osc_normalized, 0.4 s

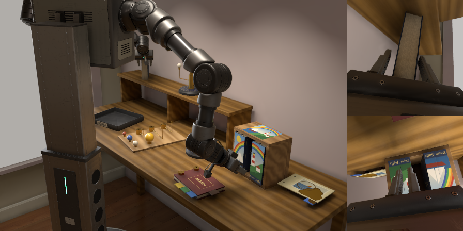R 77 -657 77, 61 -49 -62, 62 79 -1, 13. L 802 97 298, 66 26 -71, -37 93 0, 62. Base. Camera -1219 -858 788, 88 33 -35, 35 -93 0

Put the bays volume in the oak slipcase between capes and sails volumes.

[0.000, 0.000, 0.000, 0.000, 0.000, 0.000, 0.77, -0.002, 0.001, -0.002, -0.001, 0.000, 0.008, 0.93, 0.000, 0.000, 0.000]
